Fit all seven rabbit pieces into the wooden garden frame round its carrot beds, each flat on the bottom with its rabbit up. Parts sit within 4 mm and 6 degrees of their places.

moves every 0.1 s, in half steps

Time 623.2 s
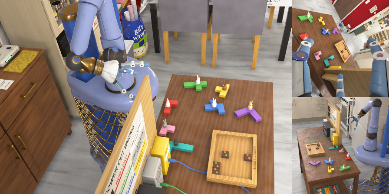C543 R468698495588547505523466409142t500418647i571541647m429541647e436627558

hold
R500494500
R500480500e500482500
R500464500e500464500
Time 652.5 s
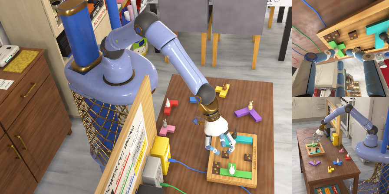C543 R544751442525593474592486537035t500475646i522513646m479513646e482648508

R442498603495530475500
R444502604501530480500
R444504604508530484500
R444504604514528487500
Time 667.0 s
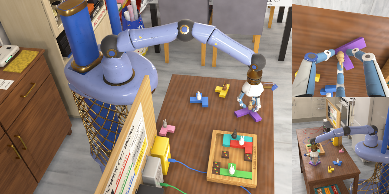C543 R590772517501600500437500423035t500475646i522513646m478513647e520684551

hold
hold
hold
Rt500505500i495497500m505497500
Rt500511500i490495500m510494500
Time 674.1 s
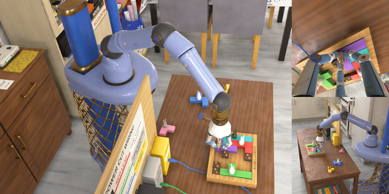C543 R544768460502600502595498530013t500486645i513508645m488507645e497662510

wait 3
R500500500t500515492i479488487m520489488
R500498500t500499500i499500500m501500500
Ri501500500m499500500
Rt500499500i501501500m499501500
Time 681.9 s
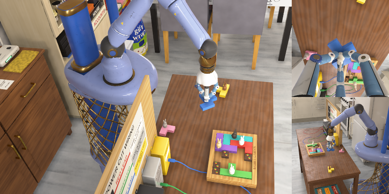C543 R538744510500600500577500436013t500487645i513508645m487508645e490634556

R508500446497552501500
R505500446497552501500
R505500446498552499500
R508498446498550499500
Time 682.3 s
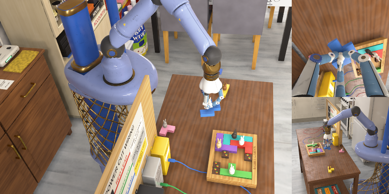C543 R539745498499600499546499411013t500487645i513508645m487508645e496639552

R508498446500552500500m535478467
R507500447500552500500
R505500446498552499500
R507500447498550499500
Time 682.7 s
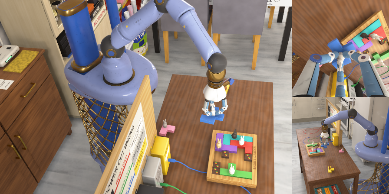C543 R541744485498600499503499400013t500487645i513508645m487508645e502646547

R508500446498552499500e525536477
R508500446498552499500
R507500447498552499500
R505500446498552499500
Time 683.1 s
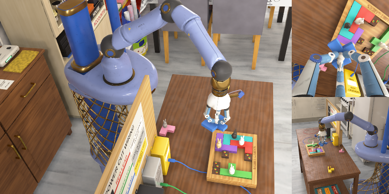C543 R543744473497600500464499407013t500487645i513508645m486508645e506654541

R507500447500550500500
R507500447500550500500
R506500445498552499500
R507500447498552499500
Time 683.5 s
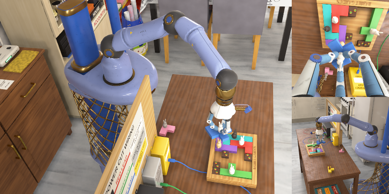C543 R545744461497600501431498428013t500487645i513508645m486508645e509662531

R507500447500552500500
R508502446500552500500
R507510447498550499500
R507520452498548499500
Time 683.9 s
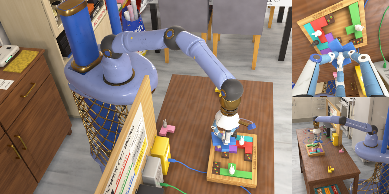C543 R547745451497600502410498455013t500487645i513508645m486508645e508672519

R505522460500540500500
R504518471500526500500
R502512483498514499500
hold
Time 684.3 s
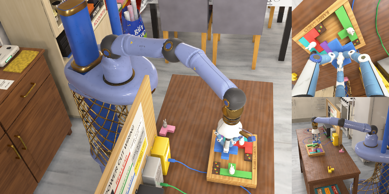C543 R548749444496600502403497476013t500487645i513508645m486508645e505680511

hold
Rt500526483m536479466
hold
hold
R499510502501500498500
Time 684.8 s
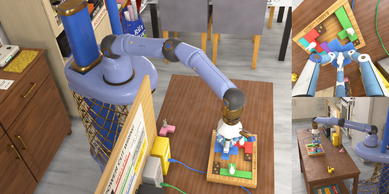C543 R548750444497600502403497476013t500487645i513508645m487508645e506680511

R499522502504498497500
R500538500
R500548500
R500544500
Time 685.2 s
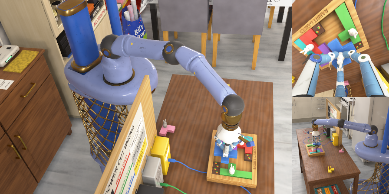C543 R548757444498600504403499476013t500487645i513508645m487508645e506683510

R500534500e505522503
R500520500
hold
hold
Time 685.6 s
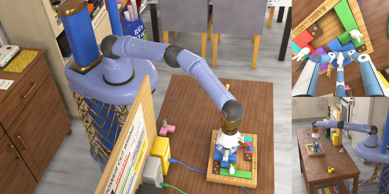C543 R548763444498600504403499476013t500487645i513508645m487508645e507687510

hold
hold
R498502499
R497506501498498499500
R499508502
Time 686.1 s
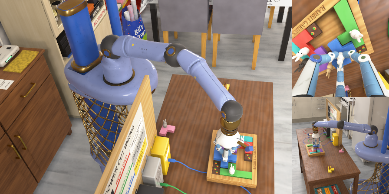C543 R547763444498600503403499475013t500487645i513508645m487508645e507686511

R500508500
R500508500
R500508500
R500508500
